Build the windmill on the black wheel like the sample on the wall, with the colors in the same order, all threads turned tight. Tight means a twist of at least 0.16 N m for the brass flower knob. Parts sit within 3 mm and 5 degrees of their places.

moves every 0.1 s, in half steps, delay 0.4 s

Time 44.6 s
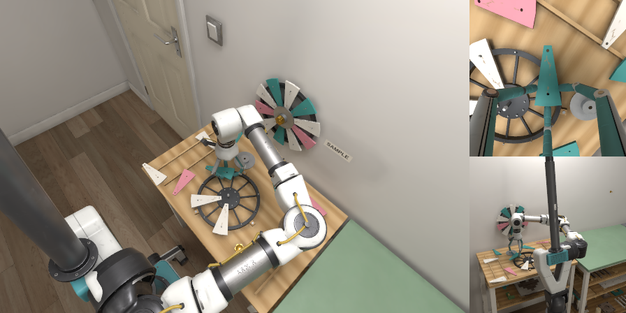C556 R498706367500600501571500570045t500471699i526515699m475514699e542644290

R553506462497478499500
R531506478497486499500
R512504489499492498500
hold
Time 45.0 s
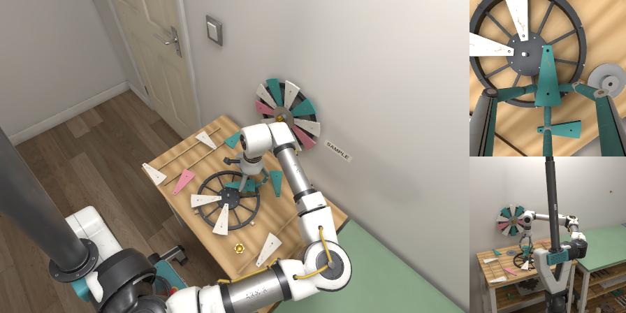C556 R518707354500600501551499586045t500471699i526515699m475514699e550644271

hold
hold
R496500500502502495500
R496502500503502492500
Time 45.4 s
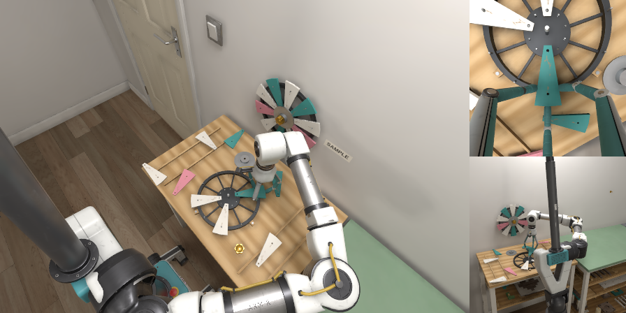C556 R526708348500600500541500591045t500471699i526515699m475514699e552646264

R496506500503502492500
R497510499
R497512499
R497512499
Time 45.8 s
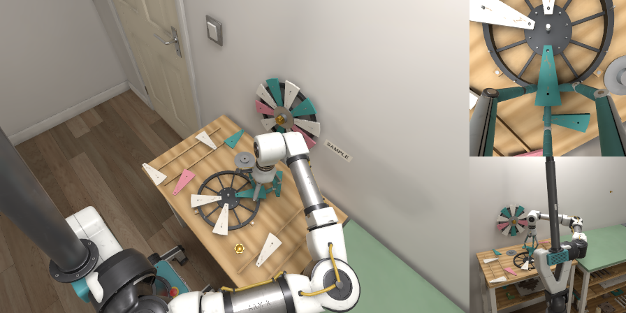C556 R526709348502600500541499591045t500471699i526515699m475514699e552646264

hold
Ri489492497
R498498501
hold
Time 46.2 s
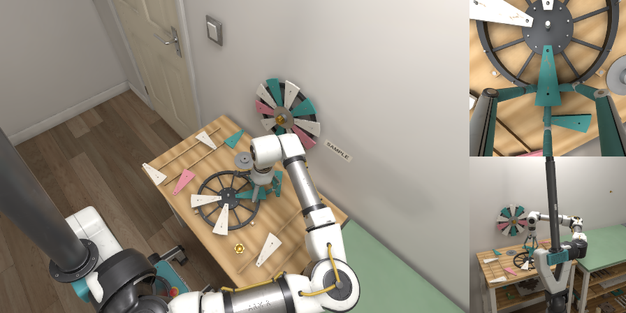C556 R526711348504600501541497591045t500471699i526515699m475514699e552646264

hold
Rt500504499i494496499m505497499
Rt500501500i499500500m500499500
R496496500t500499500i501501500m499500500
Rt500498500i501501500m499501500
Rt500498500i502501500m498501500
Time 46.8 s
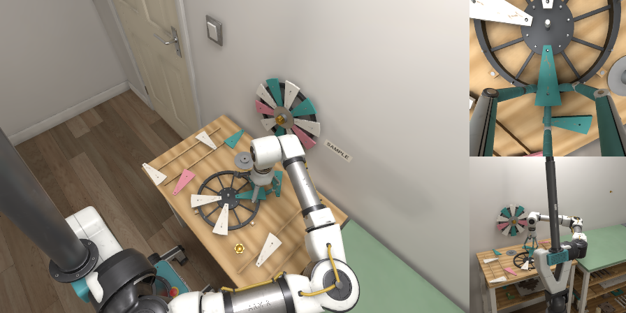C556 R526711348504600501541497591045t500471699i526515699m475514699e552646264

Rt500497500i502501500m498501500
Rt500497500i502501500m497502500
hold
hold
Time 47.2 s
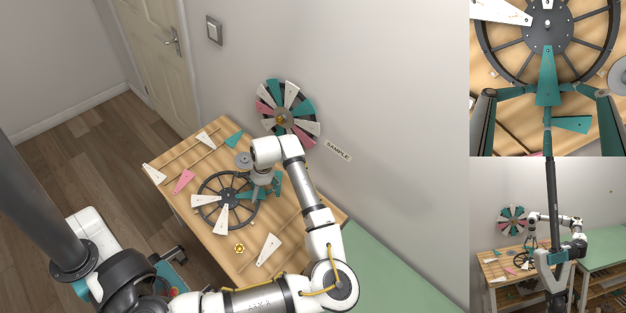C556 R526711348504600501541497591049t500469699i528516699m474515699e552646264

Rt500499500m499501500
R498492501i501500500
R498482501
R505474506501508502500
R515474517501522506500
R536478536501542511500
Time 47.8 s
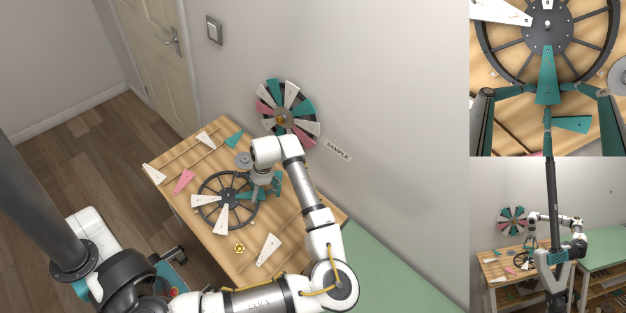C556 R526711348504600501541497591056t500465699i530517699m470517699e552646264

R556484557501562515500
R570490572503578519500
R580496578506588521500
R574502572508584521500
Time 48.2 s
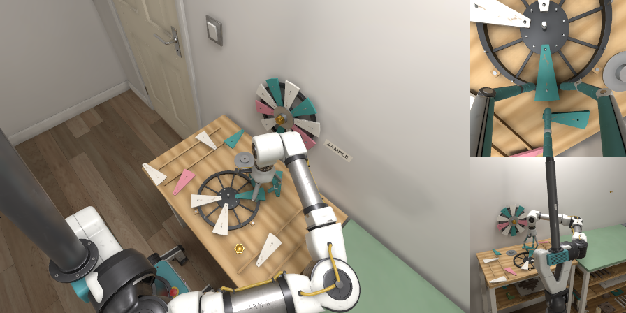C556 R527708349503600502545497589057t500465699i530517699m470517699e552645264

R564508560510570515500
R540510540507548510500
R521506523506528504500
R506502508503512501500
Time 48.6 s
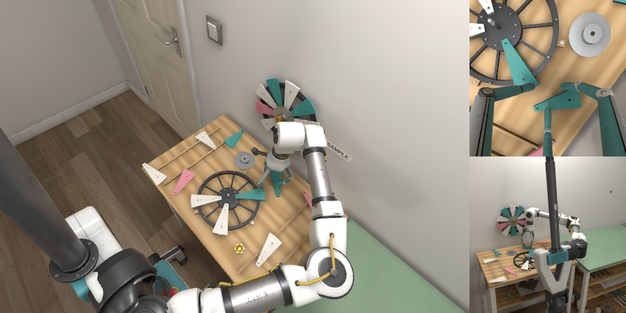C556 R538706361493600503578504562057t500465699i530517699m470517699e550647270

hold
hold
hold
hold
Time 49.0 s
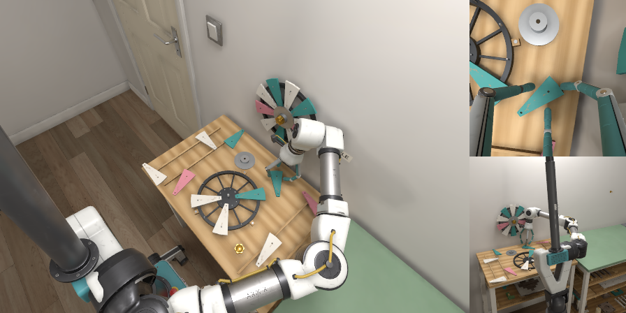C556 R547708370487599511594509533057t500465699i530517699m470517699e549649274

R496508500
R498516501
R498524501
R497520499e500506496
R487514500
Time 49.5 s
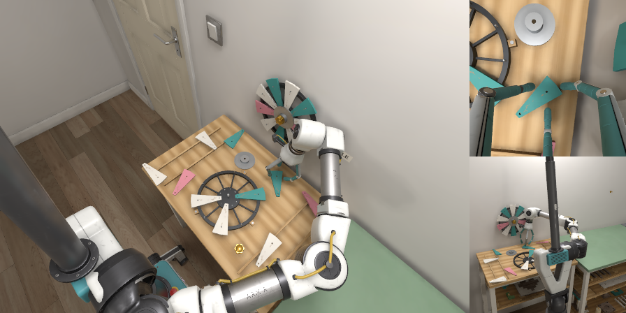C556 R547708370487598512595509531057t500465699i530517699m470517699e549649273

R478504500
R471500501
R470498502500502500500
R470496502
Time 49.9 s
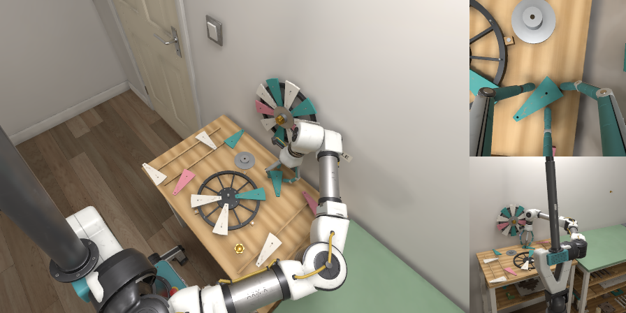C556 R547712370487598511595509531057t500465699i530517699m470517699e549651273

R470496502
R470496502
R471498501
R479498502
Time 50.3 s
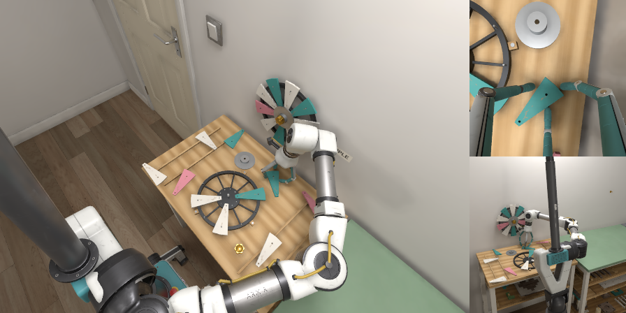C556 R543713370487599512595509531057t500465699i530517699m470518699e549651273

R487496502
R496486500
R497476499500498500500
R488474490498492496500
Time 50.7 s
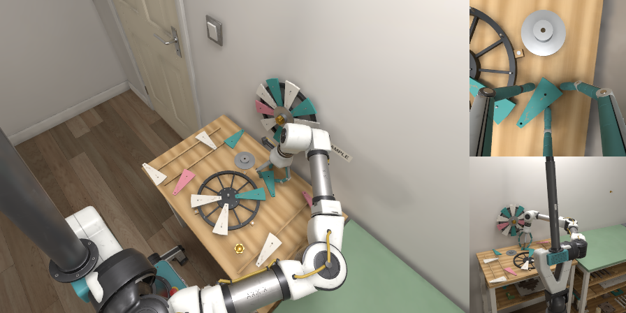C556 R538713371487598512595509530057t500465699i530517699m470518699e549651273

R478482484494486492500
R475490486488476486500
R479492495486470480500
R496494509486470480500
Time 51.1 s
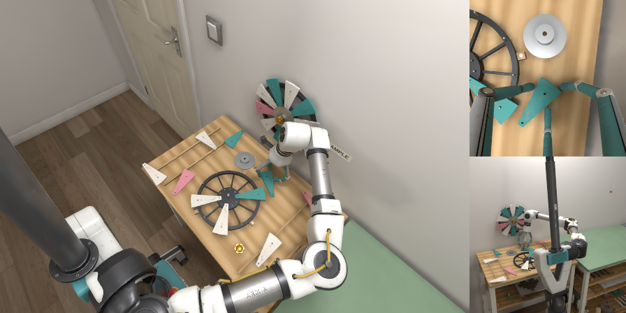C556 R537711371487598512595509531057t500465699i530517699m470517699e549650273

R511496517489476483500
R515496517
hold
R501498502499498498500
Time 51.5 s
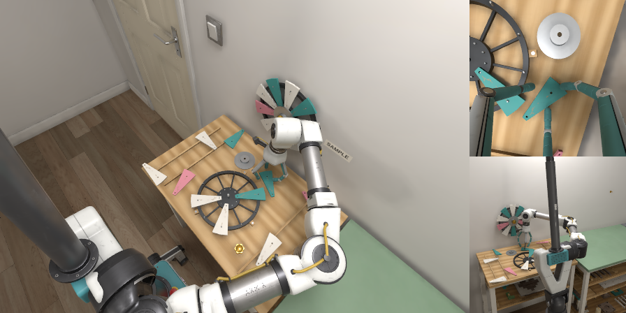C556 R534709368495600504590503544057t500465699i530517699m470517699e548647276

hold
hold
R495502498500488500500
R492506497500476500500
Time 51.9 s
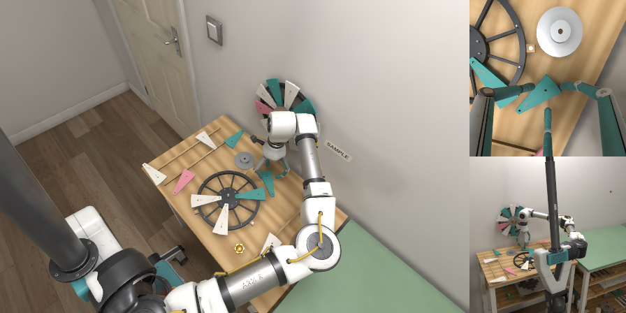C556 R537709370500600500586500551057t500465699i530517699m470517699e546644282

R492512497500472500500
R494516496500478500500
R496518497500488500500
R497520499500494500500
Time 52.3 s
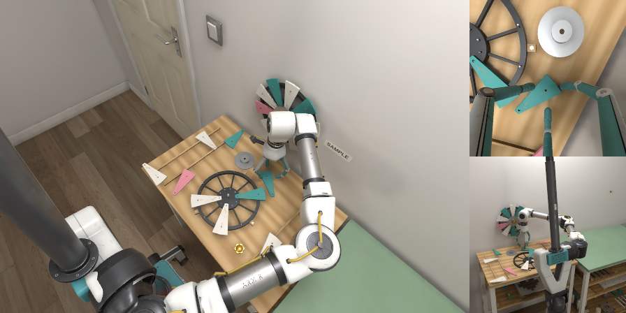C556 R537709370500600500584500554057t500465699i530517699m470517699e546644282

R497518499
R497516499
hold
Ri500501500
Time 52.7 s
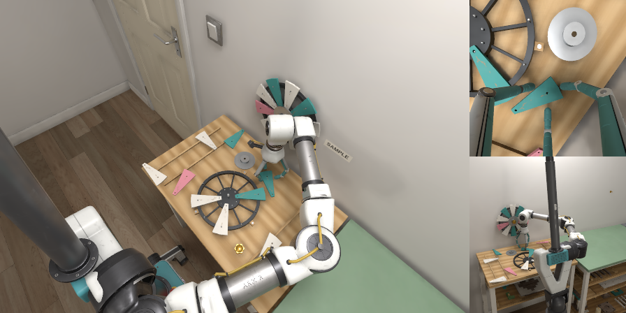C556 R536712370500600500577500564057t500465699i530517699m470517699e546646281

Rm499500501
hold
hold
Rt500505500i496498500m504498500
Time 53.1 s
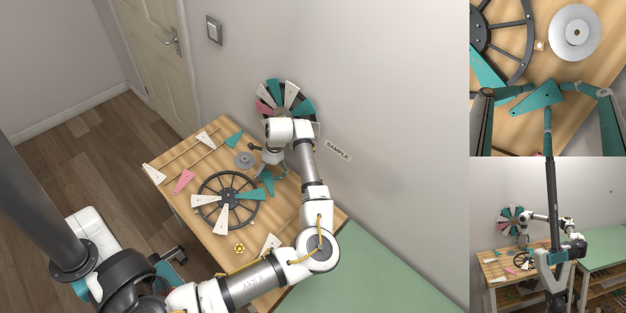C556 R536715370500600500576500565057t500465699i530517699m470517699e547647281

Rt500510500i491495500m509495500
Rt500507499i491495498m510494498
Rt500521494i473484491m529483491
Rt500534487i457475480m544474480
R496502500t500537486i455474478m547472477
R497504499t500532488i460478480m543473479
R497500499t500533487i458477479m544473478
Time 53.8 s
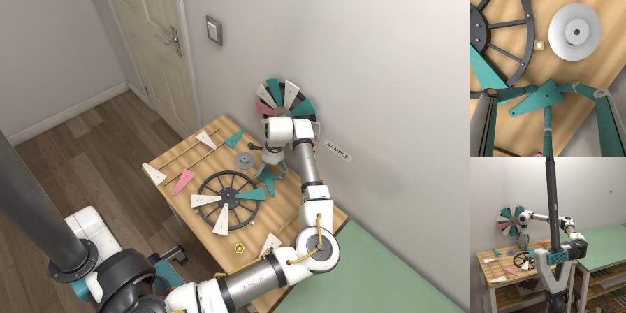C556 R536715370500600500576499565047t500471699i526515699m473516699e547647281

R497496499m544472478
R497494499
R497488499
R497482499
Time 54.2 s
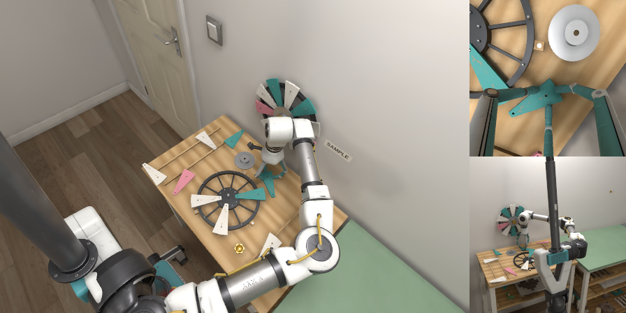C556 R536714370500600501576499565037t500476697i521511697m478515698e547647281

R492470502500504500500
R483458502500510500500
R459448507500518500500
R427444510500526500500
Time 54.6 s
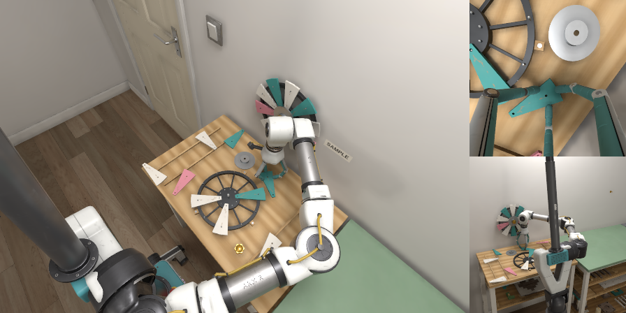C556 R536713370500600500576500565037t500476697i521511697m478515698e547647281

R390456517500532500500
R365472521499538498500
R364494519497538499500
R383514516498532501500
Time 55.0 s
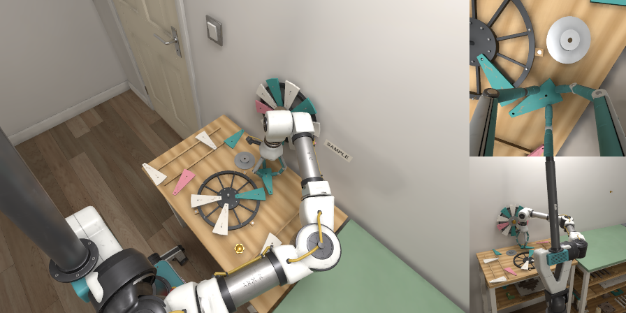C556 R533706370500600500581500559037t500476697i521511697m478515698e546644282

R416524511501524502500e484508530
R452526506501516502500
R477518503500510500500
R491510500
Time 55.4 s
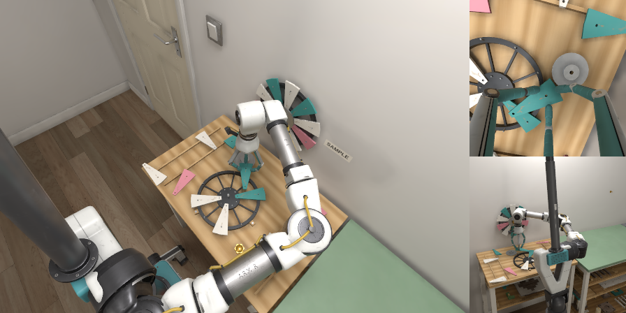C556 R511702373501600500591499540037t500476697i521511697m478515698e542641290

hold
hold
hold
hold
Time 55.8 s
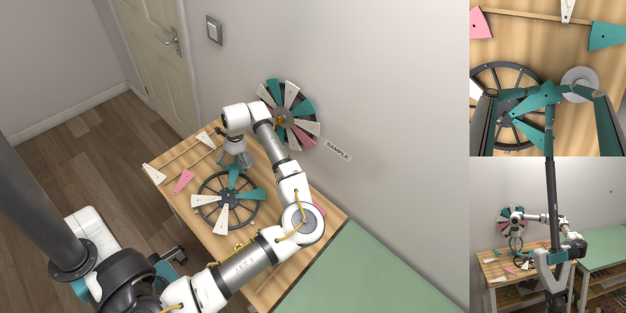C556 R502707375500600500595500531037t500476697i521511697m478515698e540642294

R496500502504500498500
R495502503505502497500
R495506503505502497500
R496510502
R498514501
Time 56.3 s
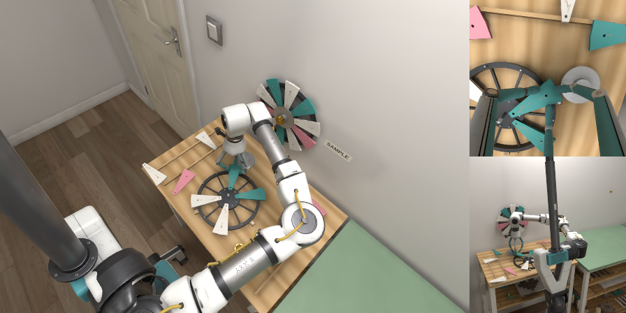C556 R502707375500600500595500531037t500476697i521511697m478515698e540642294

R498514501
hold
hold
hold
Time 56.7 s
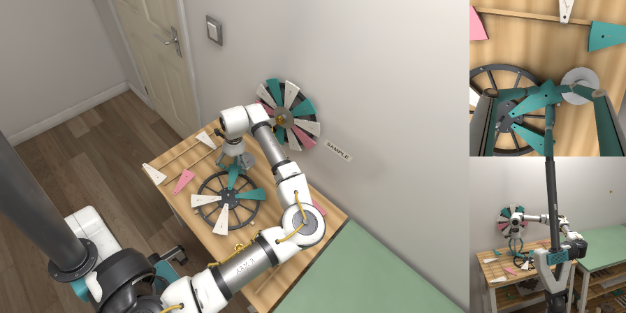C556 R502709375501600503595498530037t500476697i521511697m478515698e540643294

hold
Rt500529490i462479482m540474481
Rt500514496i479489493m523484492
R497496499t500497502i501501501m501497500
Rt500490502i509506502m493501501
Rt500489502i512508502m491502501
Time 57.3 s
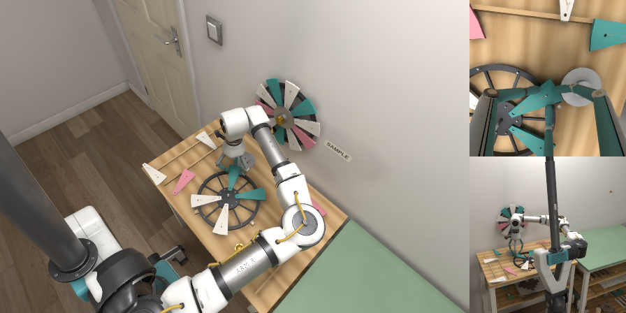C556 R502710375501600503595498530037t500476697i521511697m478515698e540644294

Ri509505501
Rt500499500i502501500m498501500
Rt500501500
R497492499
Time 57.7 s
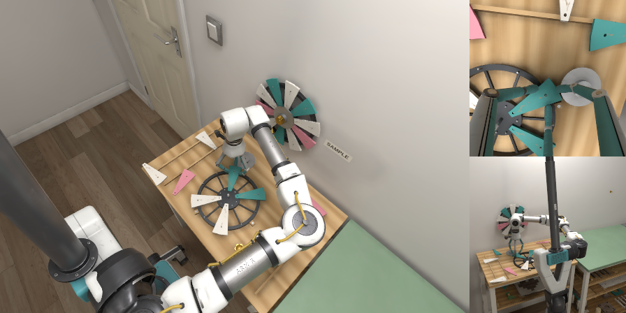C556 R502710375501600503595498530046t500469699i525514699m474515699e540644294

R497484499
R486476498500502500500
R465476497501506502500
R435480495500510504500
R402486491502516508500
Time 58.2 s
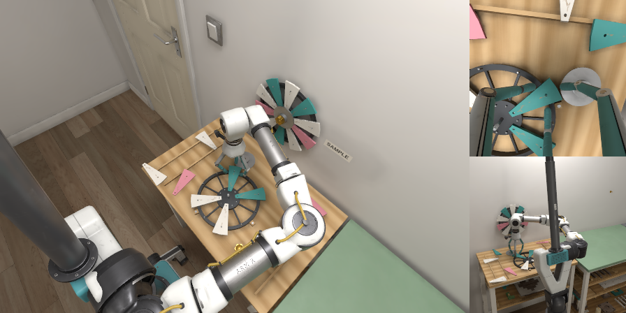C556 R502710375501600503595498530056t500466699i530517699m470517699e540644294

R373490488504520512500
R351494485505522513500
R348498483505524513500
R352504483505522513500
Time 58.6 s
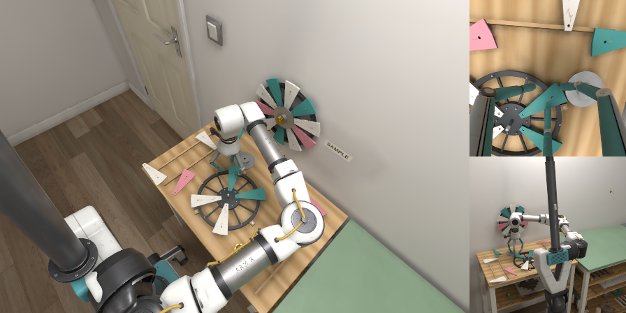C556 R495706374500600503596499526056t500466699i530517699m470517699e539642295

R371508484504520512500
R400512488503516510500
R436512492501512506500
R467506497
